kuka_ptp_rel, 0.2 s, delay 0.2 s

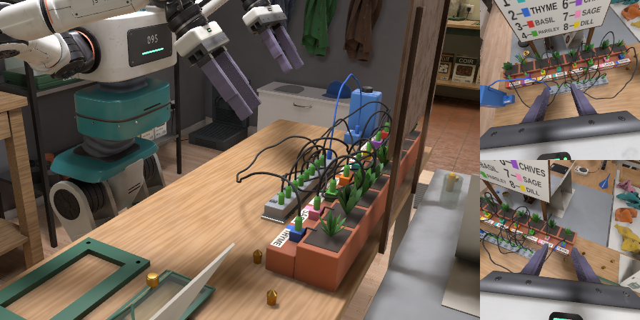R joints 129 62 -109 98 93 -68 26, 587 -323 1159, 62 12 -78, 18 -98 0, 60. L joints 133 31 -106 110 90 -71 71, 525 85 1157, 62 -8 -78, -13 -99 0, 54. Torso joints 362. Base. Camera 943 -1114 1412, -39 84 -38, 90 43 2

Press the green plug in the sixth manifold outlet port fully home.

R: PTP_REL {A1 2.17, A2 -3.30, A3 0.57, A4 5.07, A5 0.90, A6 -3.26, A7 9.12}
R: GRIP(100.4)
L: PTP_REL {A1 0.70, A2 5.45, A3 -0.01, A4 1.38, A5 2.39, A6 -1.32, A7 -5.54}
L: GRIP(100.2)
SET_torso({t1 -1.1})
